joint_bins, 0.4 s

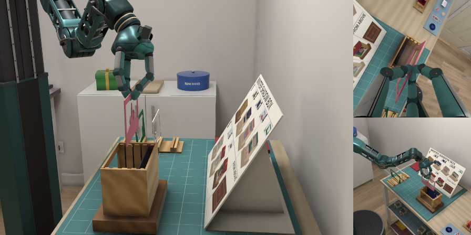R joints 34 50 75 18 -82 122, 611 -360 283, 14 -42 -90, -94 -33 1, 0, tips 0 -9 152, 5 3 150, -5 3 151. Torso joints 777. Camera 1097 -1142 503, -41 87 -29, 91 42 -1

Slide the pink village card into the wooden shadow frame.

132 144 76 134 161 112 85 128 128 128 128 128 128 128 128 128 128
